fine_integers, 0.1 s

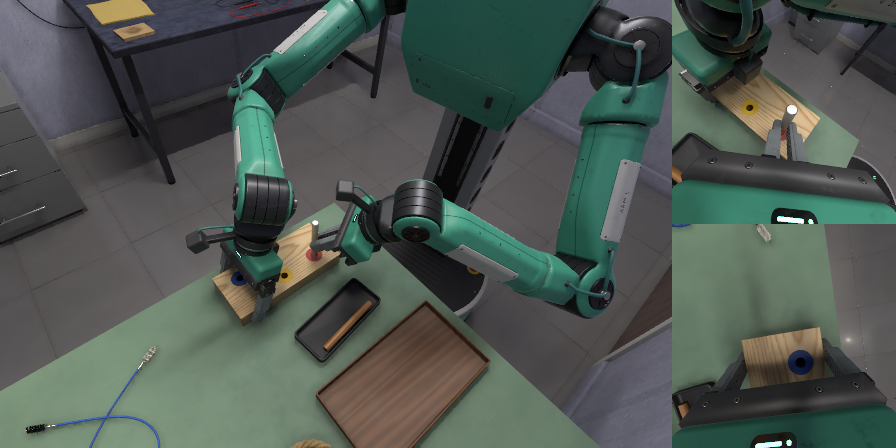R 719 -57 18, 31 -5 -95, -16 -99 -1, 100. L 572 -5 74, 27 -66 -70, -93 -38 0, 9. Camera 890 259 617, -52 -38 -76, -65 76 7
71862,-5749,1846,30710,-2532,4951,9986,57193,-513,7379,21234,-14239,8831,930

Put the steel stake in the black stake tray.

71856,-5826,1839,30711,-2557,4970,8974,57236,-479,7687,21245,-14260,8859,0
